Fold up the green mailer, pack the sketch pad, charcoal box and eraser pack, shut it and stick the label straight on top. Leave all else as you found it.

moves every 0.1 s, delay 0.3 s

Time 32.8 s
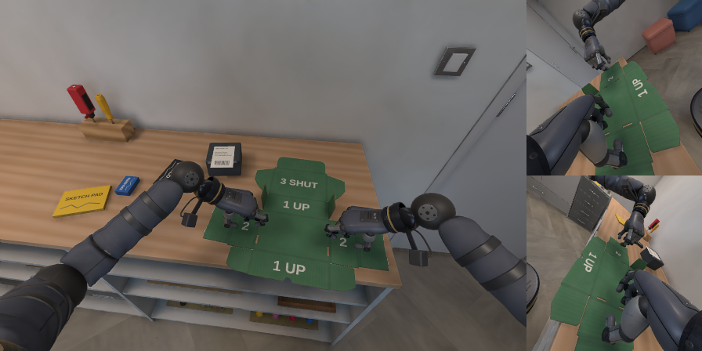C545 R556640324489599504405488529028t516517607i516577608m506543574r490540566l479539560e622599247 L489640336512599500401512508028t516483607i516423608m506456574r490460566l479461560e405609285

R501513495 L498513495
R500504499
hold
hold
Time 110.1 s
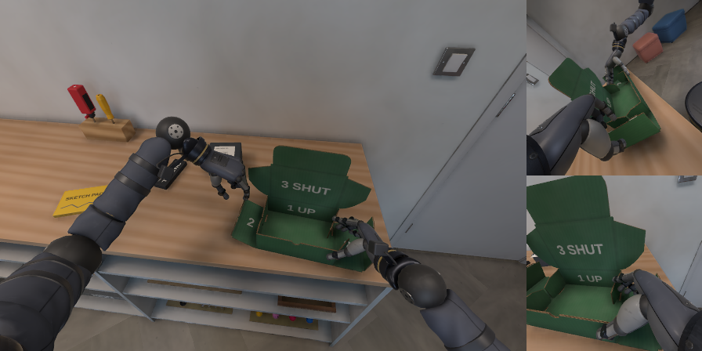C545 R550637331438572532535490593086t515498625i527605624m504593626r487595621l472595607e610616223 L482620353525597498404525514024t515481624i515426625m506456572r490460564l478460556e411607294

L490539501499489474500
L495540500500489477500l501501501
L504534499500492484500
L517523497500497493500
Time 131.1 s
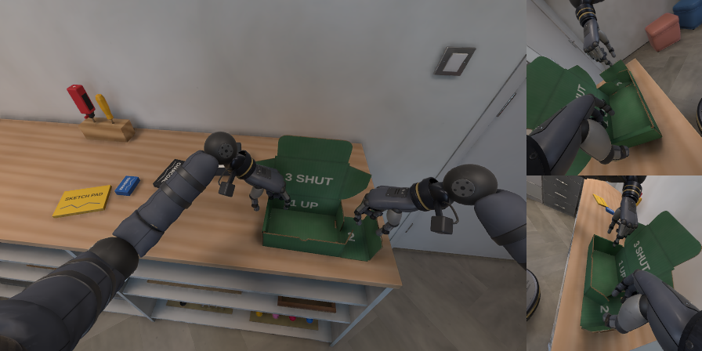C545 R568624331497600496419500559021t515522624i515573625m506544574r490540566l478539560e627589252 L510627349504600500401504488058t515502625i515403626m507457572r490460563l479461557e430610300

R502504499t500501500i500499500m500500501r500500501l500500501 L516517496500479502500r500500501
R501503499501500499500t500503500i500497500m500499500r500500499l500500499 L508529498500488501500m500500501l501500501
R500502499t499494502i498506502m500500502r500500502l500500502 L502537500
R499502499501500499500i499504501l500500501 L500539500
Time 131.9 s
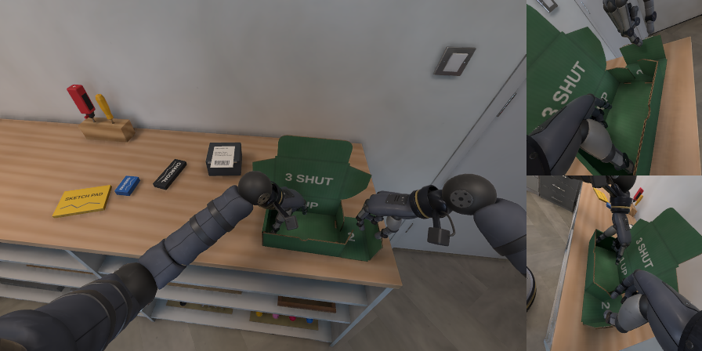C545 R570627330500600499420500559015t515526624i515569625m506543573r490540566l479539560e628590249 L522644346500600499419500441072t515512623i515395624m507457574r490460566l479461560e438619291

L499511499
Li501499500
Lt502497501
Li502499500
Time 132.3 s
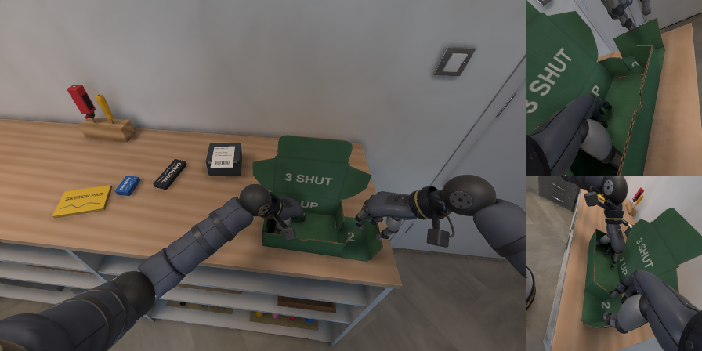C545 R570626330500600500420500559017t515524625i515569625m506543574r490540566l479539560e628590250 L522650347501600500419501441073t514514622i514395624m507457574r490460566l479461560e438620290

hold
R500502502500501500500 Lt502496502
R500511501500503500500 Li502499500
R499521500500505500500 Lt502495502
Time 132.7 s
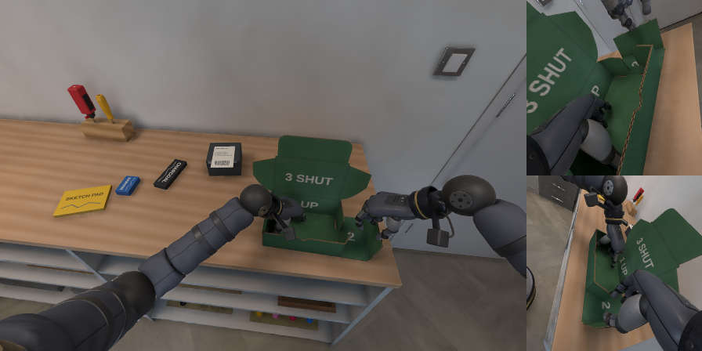C545 R570627330500600500420500559017t515524625i515569625m506543574r490540566l479539560e628590250 L522650347501600500419501441073t514514622i515395624m507457574r490460566l479461560e438620290

R499525500500506500500
R498523502500504500500
R495515507500497500500
R492507512500488500500 Lt503495502
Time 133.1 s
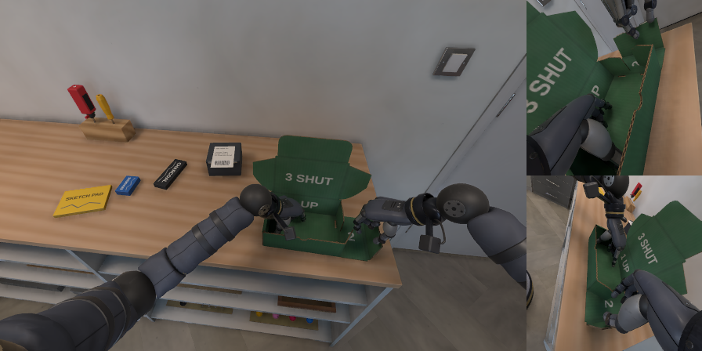C545 R569633330500600500424500564017t515524625i515569625m506543574r490540566l479539560e627592248 L522650347501600500419501441073t515513623i515395624m507457574r490460566l479461560e438620290

R489502514500484500500 Li502499500
R486501513499483500500
R482501510499484500500
R479500507500485500500 Lt502494502
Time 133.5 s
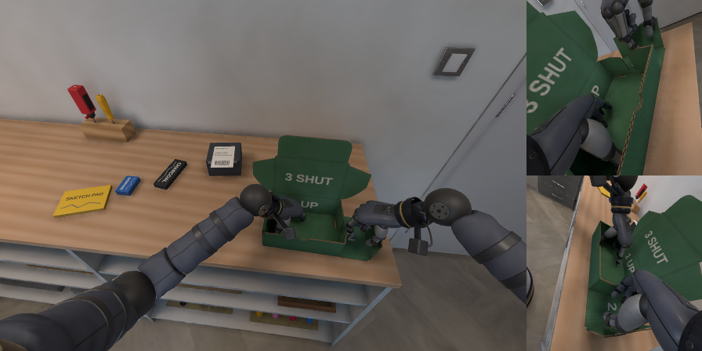C545 R566637334500600500416500554017t515524625i515569625m506543574r490540566l479539560e623595253 L522650347500600500419500441073t515513623i515395624m507457574r490460566l479461560e438620290

R478501503500485500500
R478501499500485500500
R481501495500486500500
R486499493500489500500 Li501499499
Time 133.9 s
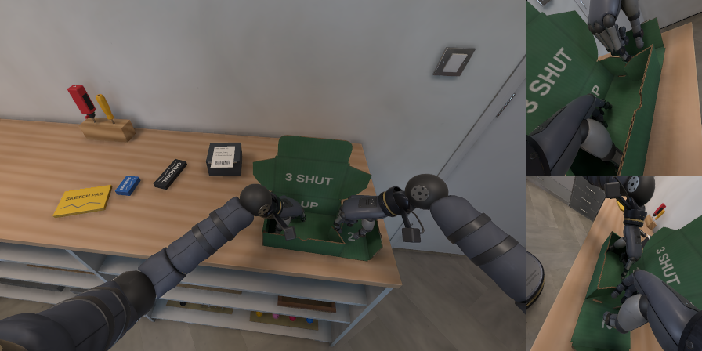C545 R557637336500600500406500533017t515524625i515569625m506543574r490540566l479539560e617596262 L522650347500600500419500441072t515513623i515394624m507457574r490460566l479461560e438620290

R501495500500500500500 Lt502494502
R515488508500511500500 Lt502493502
R523480509500516500500
R525475505500514500500 Li501497499
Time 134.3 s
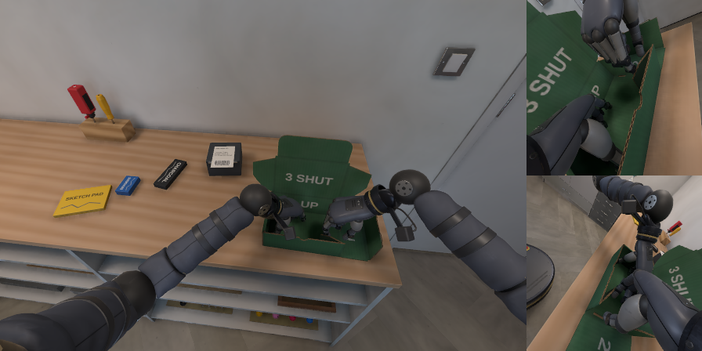C545 R552636334500600500402500521017t515524625i515569625m506543574r490540566l479539560e615596265 L522650347501600500419501441072t515513623i515395624m507457574r490460566l479461560e438620290

R531481504499505501500
R538491505499495501500
R545502507500486500500 Lt502492502
R546507507500482500500
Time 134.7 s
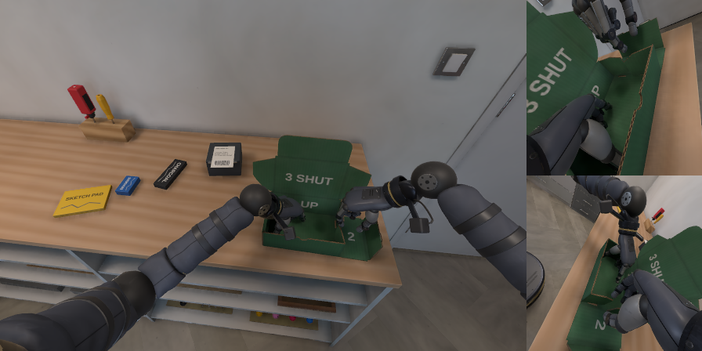C545 R563627336500600500407500537017t515524625i515569625m506543574r490540566l479539560e621592261 L522650347501600500419501441072t515513623i515395624m507457574r490460566l479461560e438620290

R529506505499487500500
R510503503
R500502502500499499500 Lt503491503
hold
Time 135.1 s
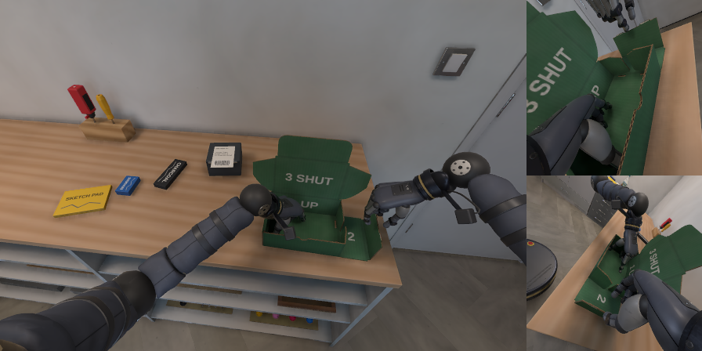C545 R579628338499600500402499518017t515524625i515569625m506543574r490540566l479539560e622589262 L522650347500600500419500441073t515513622i515394624m507457574r490460566l479461560e438620290

hold
R501510502t501505500i500496500
R501518502t500506500i500495500
R501522502500499500500t500506500i500495500
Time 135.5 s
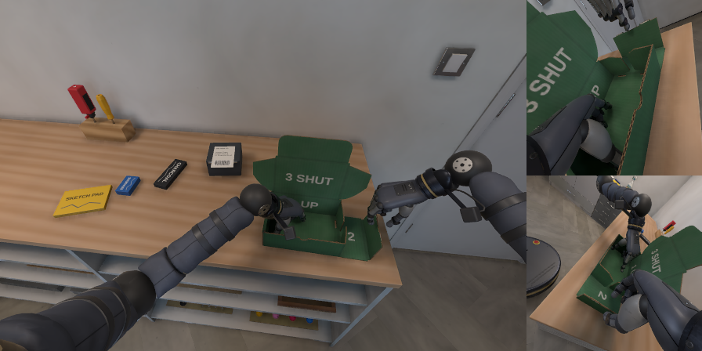C545 R580628338500600500401500517017t515524625i515569625m506543574r490540566l479539560e622589263 L522650347500600500419500441072t515513623i515394624m507457574r490460566l479461560e438620290

R501519503t500505500i500495500
R501514503t500505500i500495500
R501508502t500505500i500494500
Rt500505500i501494500
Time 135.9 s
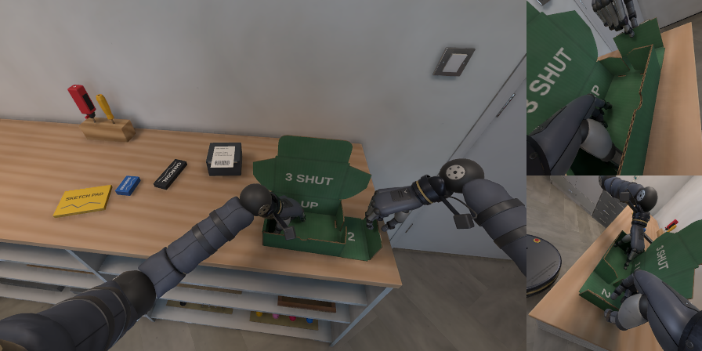C545 R580636339500600500401500516008t515531625i515564626m506543574r490540566l479539560e621592262 L522650347500600500419500441072t515513623i515394624m507457574r490460566l479461560e438620290

R500502501t500505500i501494500
R500502501t500505500i501494500
Rt500505500i501494500
R501502502t500503499i500496499
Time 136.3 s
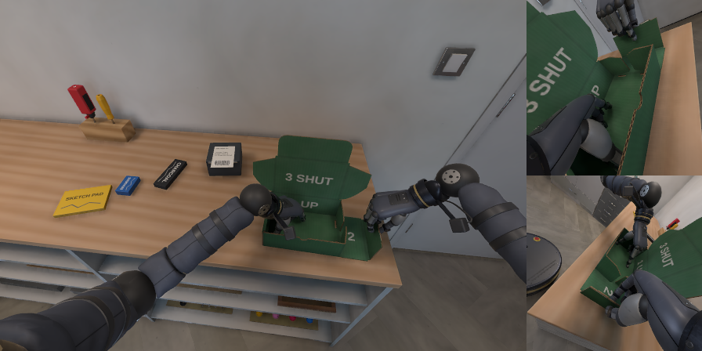C545 R580638339500600500401500516000t515537625i516557626m506543574r490540566l479539560e620592262 L522650347500600500419500441072t515513623i515394624m507457574r490460566l479461560e438620290

R500501502t501511496i502489496m500500498r500500498l500500498
R494494503499500497500t502518492i503484492m500500497r500500497l501500497 Lt502491502
R488486504499500493500t502523490i503484492m500500497
R483482505499500491500t502525490i503482491m500500497r500500497l501501497
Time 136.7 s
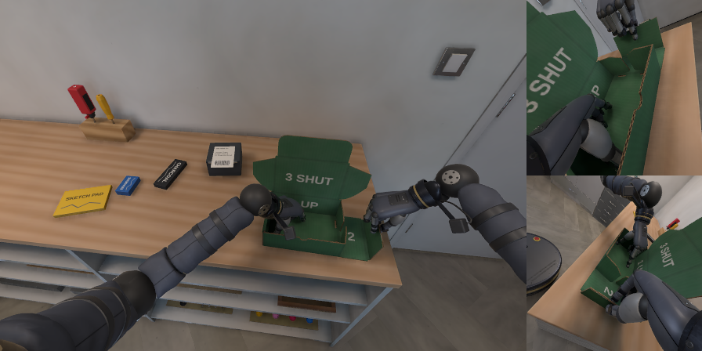C545 R580638339500600500401500516000t515538625i517552626m506543574r490540566l478539559e620592262 L522650347500600500419500441072t515512623i515394624m507457574r490460566l479461560e438620290

R481483505498500492500t502522492i503479491m500500497r500500497 Lt502492502
R479485505498500492500t502520493m500500497l500500498 Lt502493502
R478487506498500492500i504477490m500500497r500500497l500500498 Lt502494501i501499500
R476489506498500492500 Lt502495501
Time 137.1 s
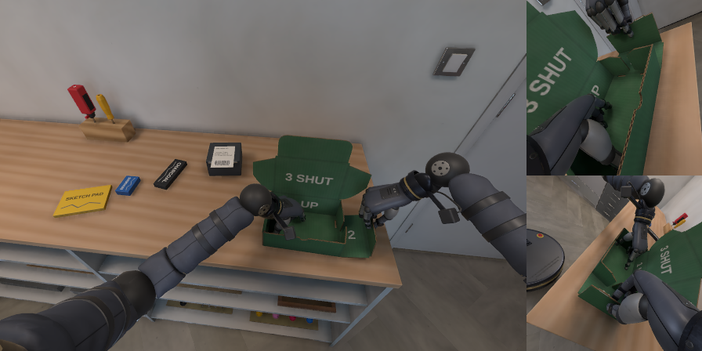C545 R574631340511599498402511516000t515542624i516554626m506544570r490540562l479540555e619590267 L522650347500600500419500441072t515512623i515394624m507457574r490460566l479461560e438620290

R475491506499500492500t503520491m500500497r500501497l500501498
R474494506499500492500e486493520 Li501500500
R474497506498500493500m500500497r500501498l500501498
R483500505499500496500
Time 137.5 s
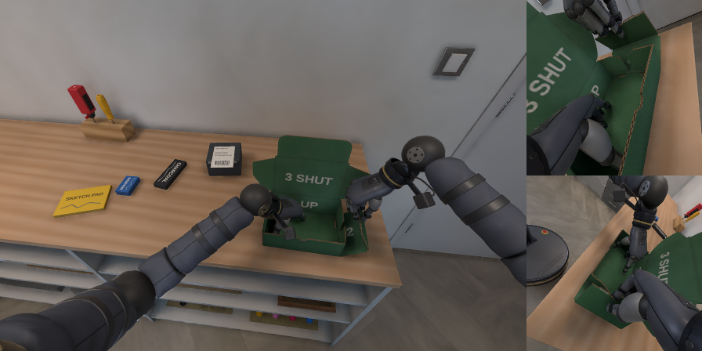C545 R565626341524597496404524516000t515541625i517553626m506544567r490540559l479540553e613587275 L522650347500600500419500441072t515512623i515393623m507457574r490460566l479461560e438620290

R493502503
Ri503479491m500501499r499501499l500501499 Li501501501
R500503502499499501500
Li501502501
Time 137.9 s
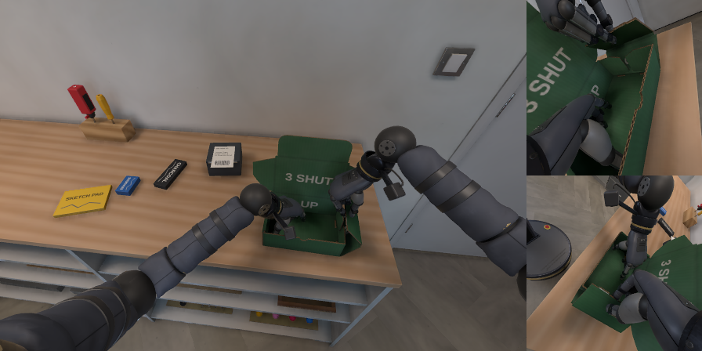C545 R558624343532595495407532516000t515540625i518553626m506544564r490541557l478541551e609585281 L522650347500600500419500441072t515512623i515393623m507457574r490460566l479461560e438620291

hold
R499504502500500502500
Li501502501
hold
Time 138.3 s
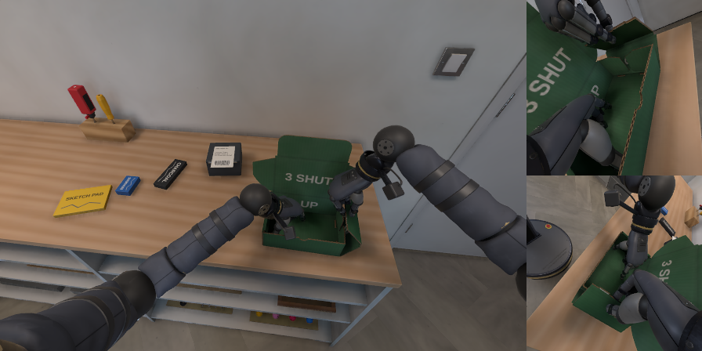C545 R558624343533594495407533516000t515539625i516553626m506545563r490542556l478542551e609585281 L522650347500600500419500441072t515512623i515394623m507457574r490460566l479461560e438620290

hold
R505504502500500504500t502514495i502487495r500501500
R511503501500500506500t500502499i500498499r500501500
R516501499500499507500t500499500i500501500r500499500
R519496499501499508500t500497500i500502500r500499500 Li502503501
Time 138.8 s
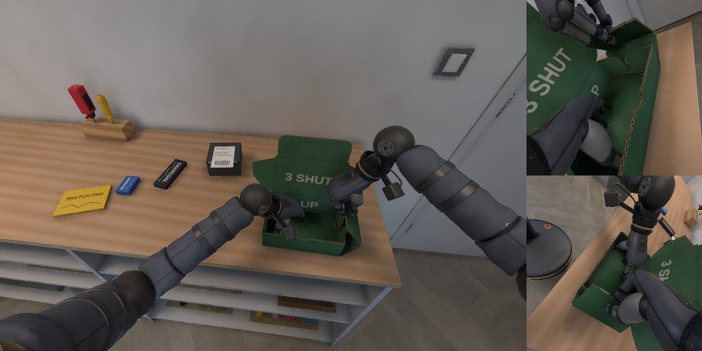C545 R558624343532595495407532516000t515539625i516553626m506545563r490542556l478542551e610585281 L522650347500600500419500441072t515512623i515394623m507457574r490460566l479461560e438620291

R525487498502501510500t500496500i500503500
R529482497502502514500t500494500i499507500m500500502r500500501l500499501
R529489496504504520500t500487500i498514500m500499505r500498503
R527500496506506525500t500485500i499518500m500499504r500499506l501498505
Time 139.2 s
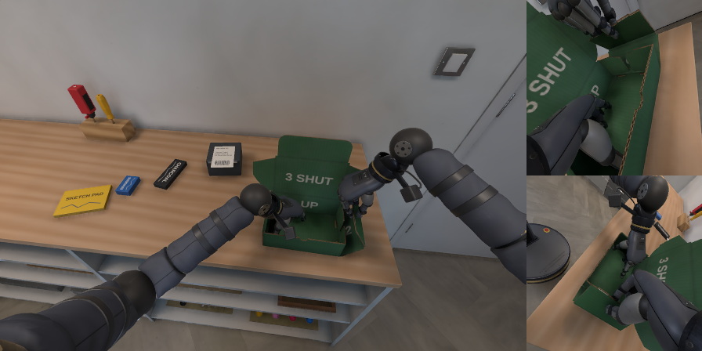C545 R565623341523597497404523516000t515536625i516554626m506545563r490542556l478542551e616585274 L522650347500600500419500442072t515512623i515394623m507457574r490460566l479461560e438620290

R526507496507507527500m500498505r500499504l501499503 Li501504502
R526509496507507528500m500498504r500500503l501499506
R525512496507507528500m500500506r500500502 Li500504502
R523517496508508528500r500500502l500499504
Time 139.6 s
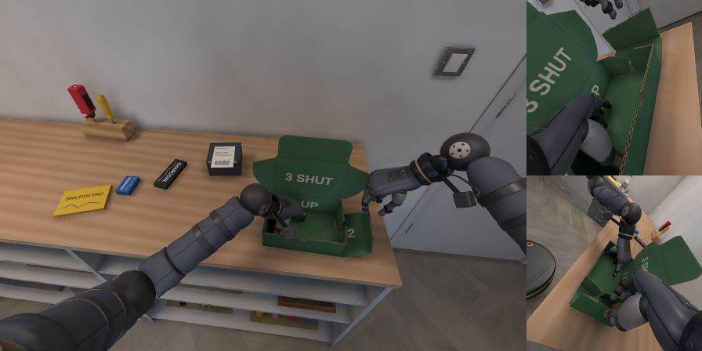C545 R575619339492600504403491523019t515523625i515570626m506544568r490540560l478540554e624589260 L522650347500600500419500441072t516512623i516393623m507457574r490460566l479461560e438620290

R518528496509510527500r500500502l500500502
R513537497510511526500r500500502
R507541497510511523500r500500502e478532482 Li501503501
R501539499508509519500r500500502e477528489
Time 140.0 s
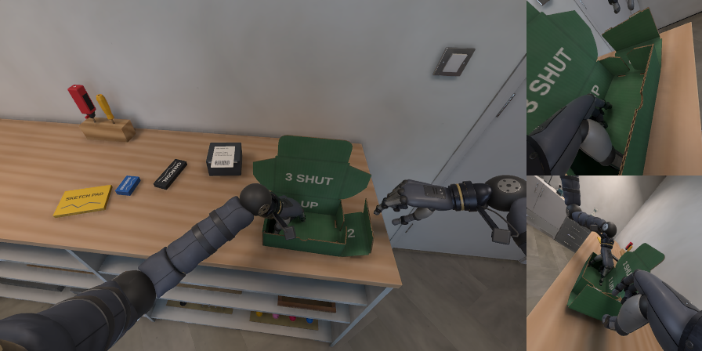C545 R583623338454587519418450530024t515519625i515575626m506543574r490540563l478539559e623599246 L522650347500600500419500442072t515512623i515395624m507457574r490460566l479461560e438620290

R489529502505506511500e480521496
R479518505
R476510505 Lt502495500
R478506504 Li501502501
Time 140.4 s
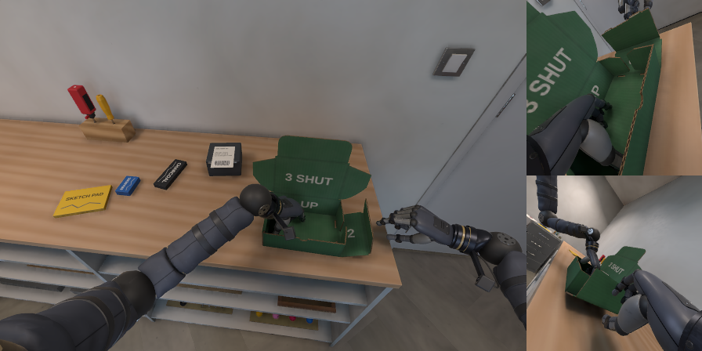C545 R585638337434565537443424531025t515519625i515575626m506543574r490540566l478539559e613611241 L522650347500600500419500442072t515513622i515395624m507457574r490460566l479461560e438620290

R481497504
R484489505 Lt504495501i501502501
R485484504499500499500 Lt503495501i501502501
R484483504499500498500 Lt502495501
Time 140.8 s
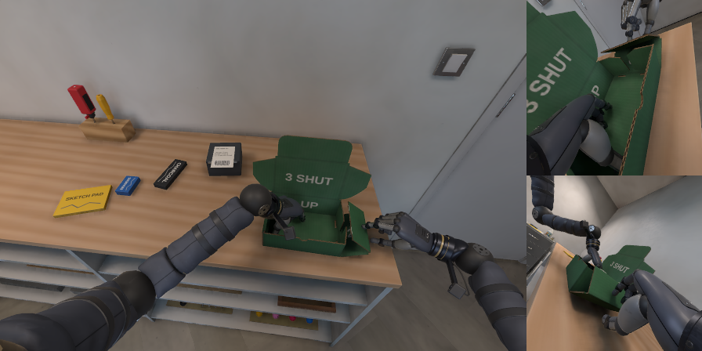C545 R575642338434564538444423531025t515519625i515575626m506543574r490540566l478539559e610614240 L522650347500600500419500441072t515513622i515395624m507457574r490460566l479461560e438620290

R482484505498500497500
R479487506498500497500
R477491506498499496500
R476494507497499495500e505494509
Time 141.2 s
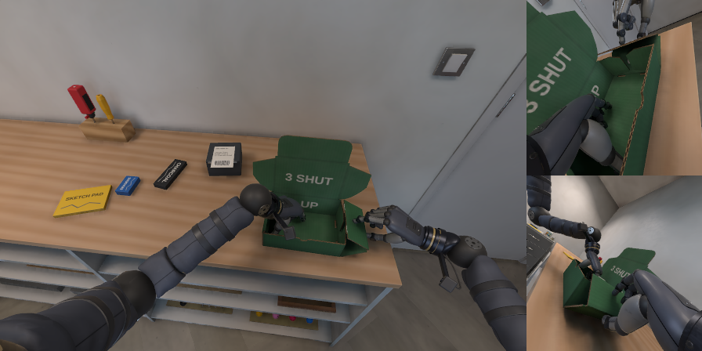C545 R568635339435566538442425532026t514518625i515575626m506543574r490540566l478539559e612613239 L522650347500600500419500442073t515513622i515394624m507457574r490460566l479461560e438620290

R477498507495496491500t502502500
R481501507493492488500
R488503507493491486500t502502499
R493505505494491485500
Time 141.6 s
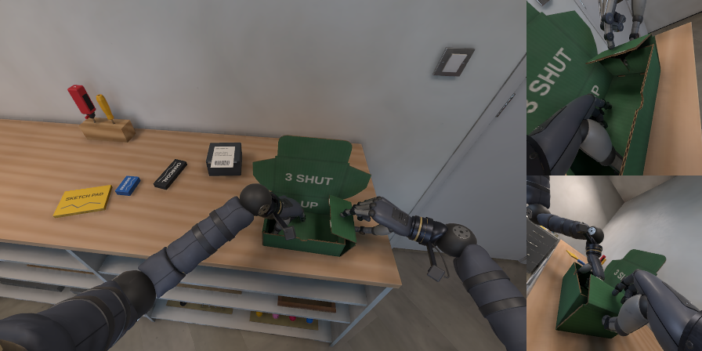C545 R558631341440572534436431534026t514518625i515575626m506543574r490540566l478539559e614610244 L522650347500600500419500441073t515513622i515394624m507457574r490460566l479461560e438620290

R494506504494490484500
R494507504494490484500t500503500
R494508504494491484500
R494509503494492484500
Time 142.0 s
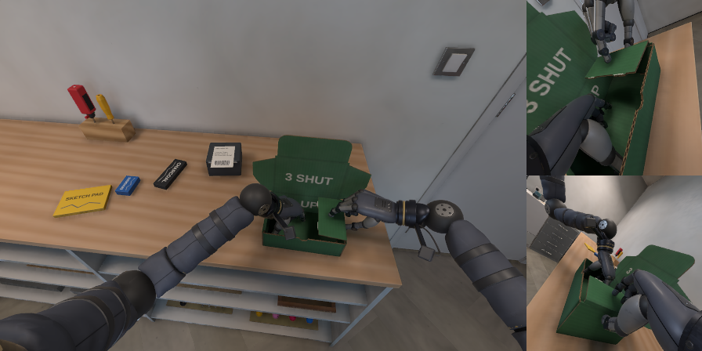C545 R554632342453586519419450530025t516518624i515575626m506543574r490540566l478539559e615603255 L522650347500600500419500441073t515513622i515394624m507457574r490460566l479461560e438620290

R495510503495493483500
R496510503496495483500t499504500
R497507502497497489500t499505500i500499499
hold
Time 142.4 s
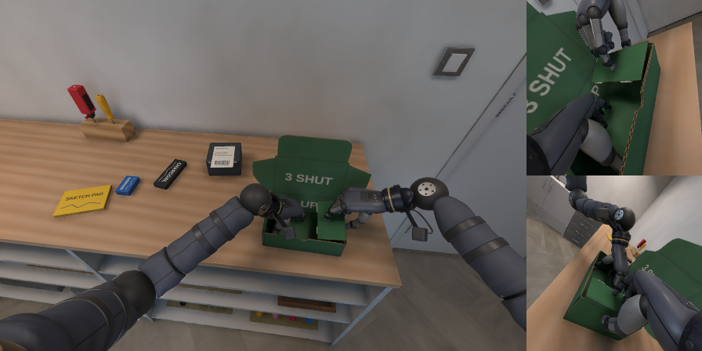C545 R553635343474596507406473522026t516518624i515575626m506543574r490540566l478539559e614598265 L522650347500600500419500441073t515513622i515394624m507457574r490460566l479461560e438620290

hold
Ri500499500
Rt500509499i501492499m500500499r500500499l501500499
Rt501516497i502485497m500500497r500500497l501500497
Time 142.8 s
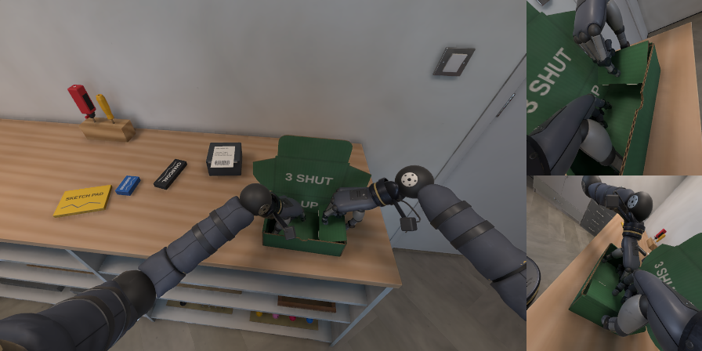C545 R553637343487599503403487520026t515518624i515574625m506543574r490540566l478539559e613596268 L522650347500600500419500441073t515513622i515394624m507457574r490460566l479461560e438620290

Rt501520496i502483497
Rt501515497i501493499m500500497r500500497 Lt503495501
Rt500509498i499504501m500500497r500500497l500500498
R497502502t501505499i499508501m500500497l501500498
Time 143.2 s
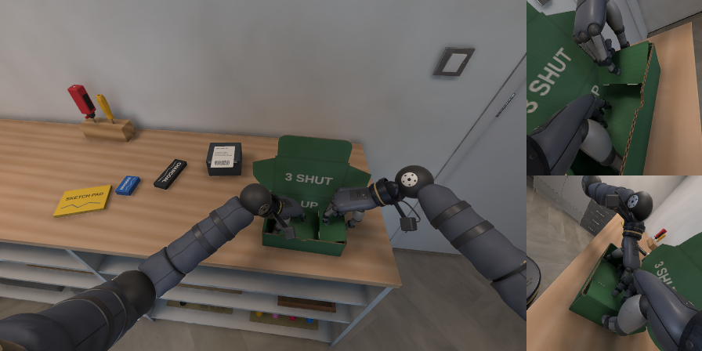C545 R553637343488599503403487520019t516520624i516565623m507543572r490540564l479540558e613596268 L522650347500600500419500441073t515513622i515394624m507457574r490460566l479461560e438620290

Rt501503500i499508502m500500497r500500497l500501498
Rt500502500i499506501m500500497r500501498l500501498
Rt500502500m500501498 Li502503501
Rm500501501r500502500l500500501
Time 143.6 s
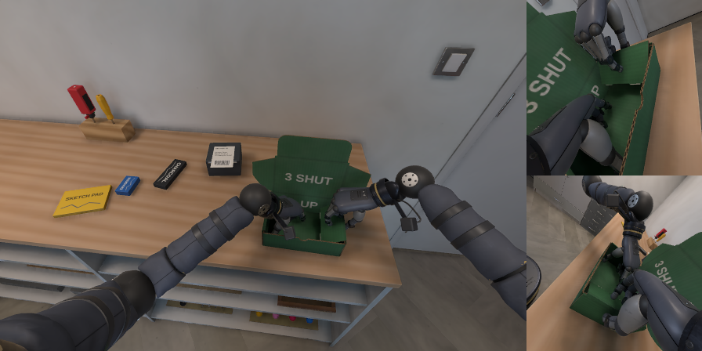C545 R553637343488599503403487520020t516521624i516568624m507543568r490540561l479540555e613596268 L522650347500600500419500442073t515513622i515394624m507457574r490460566l479461560e438620290

Rt500502500i500502501m500500502r500501501
Rt500502500m500500503r500500502l500499502
Rt500502500m500500503r500500502l501499502
Rt500502500i500501500r500500502
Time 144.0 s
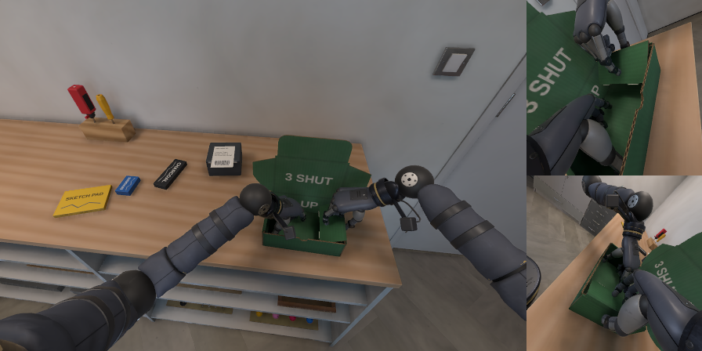C545 R553637343487599503403487520024t516519624i515572625m507544567r490541560l478541554e613596268 L522650347500600500419500442073t516513622i516394623m507457574r490460566l479461560e438620290

Rm500500502r500500502l500500502 Li501504502
Rt500502500
Rm500500502r500500501l500500501
Rr500500501
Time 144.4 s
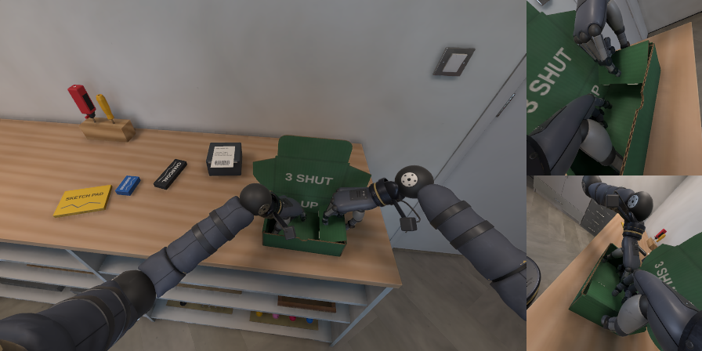C545 R553637343487599503403487519026t516517625i515574626m507544570r490541563l479540557e613596268 L522650347500600500419500441073t516513622i516394623m507457574r490460566l479461560e438620290

hold
Li501504501
Li500504501
hold
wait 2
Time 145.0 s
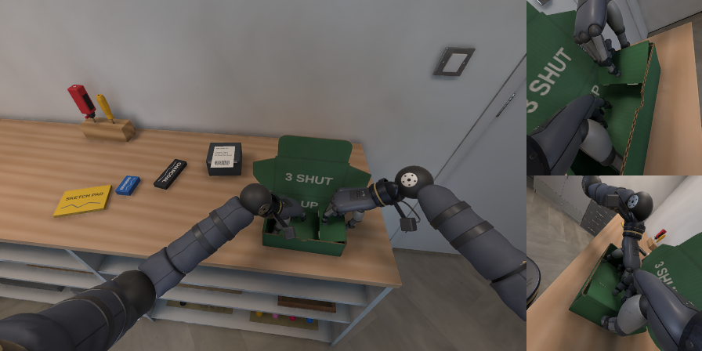C545 R553637343487599503403487519027t515517625i515574626m507544572r490541564l479540558e613596268 L522650347500600500419500442073t515513622i515394623m507457574r490460566l479461560e438620290

Li500505501
hold
Li501507502
Li501508503
Li501510503
Lt503495501i501512503
Li501513503
Li501514503
Li501513503
Li501512503
Rt500505499i500497499
R501502502500499501500t501513498i501490498m500500499r500500499l500500499
R501503502t501522495i502481495m500500497r500500497l500500498
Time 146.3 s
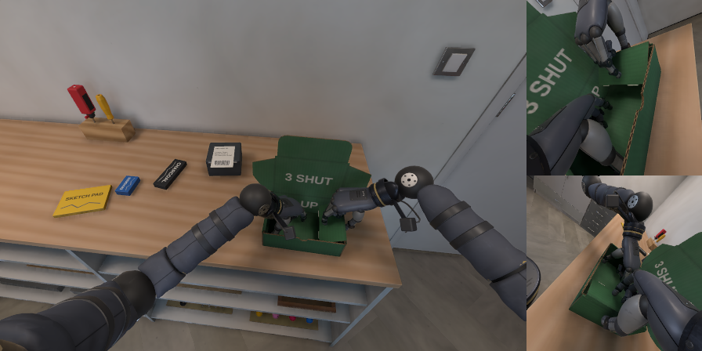C545 R553637343487599503403487519027t515517625i515574626m507544572r490541564l479540558e613596268 L522650347501600500419501442071t516513622i515398624m507457574r490460566l479461560e438620290

R501503503500498502500t502527493i503478494
R500502503500498502500i502485495m500500497r500500497l501501498
R499502503501498503500t502527492i501490497m500500497r500500497l501501498
R498502503501498503500t501526492m500500497l501501498
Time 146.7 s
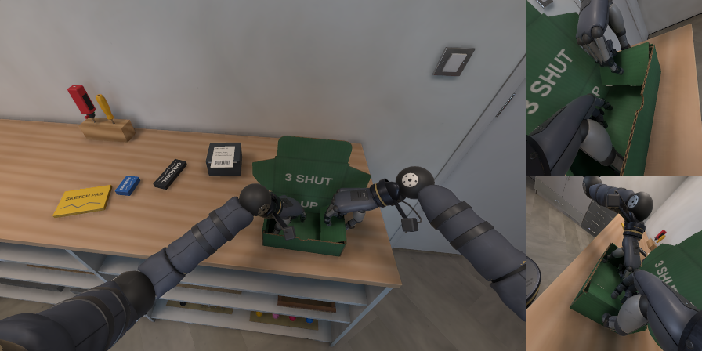C545 R554638343486599503403485518013t516524624i517560622m507544570r490541562l478540556e613597268 L522650348501600501419501442070t516513622i515398625m507457574r490460566l479461560e437620290

R498502503500499504500i501493498m500500497r500501497l500500498
R499502503500499504500t501521493i501491497m500500497l500500498
R500503502501499504500i502489497m500500497r499501498l500500498
R501503502501500504500m500501498l500501498 Li503508502
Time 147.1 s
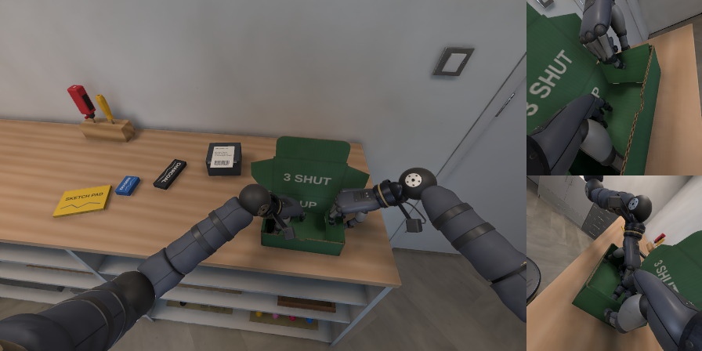C545 R555638343482598503403482516005t516531623i517557622m507544566r491541559l479541554e613597268 L522650348501600501419502441068t517512622i514401625m507457574r490460566l479461560e437620290

R502504502500500504500i502488496m500501498r499501499 Lt500497501
R502504502500500504500t501518494
R503504502501500504500t501521493i502482493r500501499
R503505502501500504500
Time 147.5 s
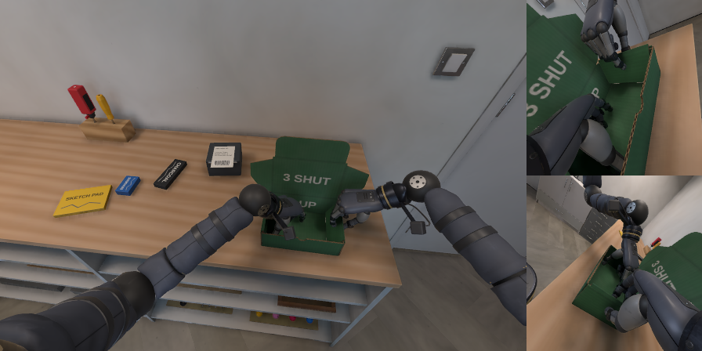C545 R555638343476597504404476515004t517533622i517559623m507545563r490542557l478541551e613598266 L522650348502600501419502441068t518512622i515401625m507457574r490460566l479461560e438620290

R504506502500500503500
R503508502t502518494i504480492
R502512502 Lt499497500
R502516502 Li502507502
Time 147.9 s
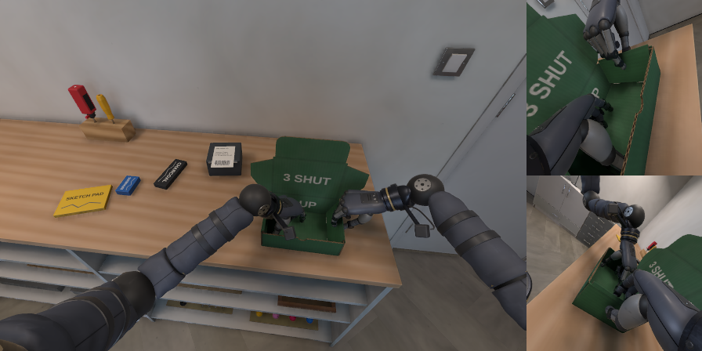C545 R556638343471596505406471515002t516536622i516561624m507545562r490543556l478541551e613599265 L522650348502600501419502441067t517511622i515401625m507457574r490460566l479461560e438620290

R501520501499500498500
R500523501498500497500
R500522501498500497500 Li503508502
hold
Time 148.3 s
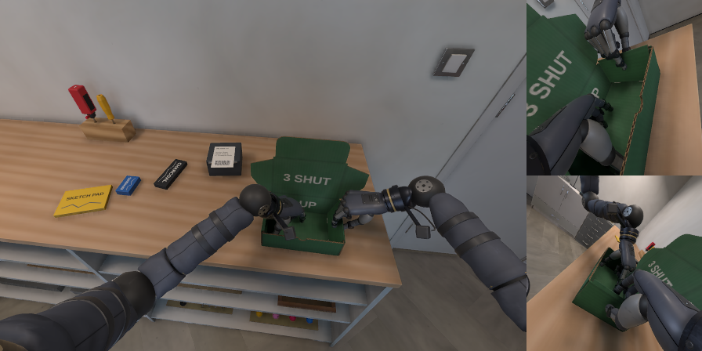C545 R557639344471595506406470515000t518539621i519561625m507545562r490543556l478541551e612600266 L522650348501600501419502441067t517511622i515401626m507457574r490460566l479461560e438620291

Li503507502
hold
hold
Li503506501
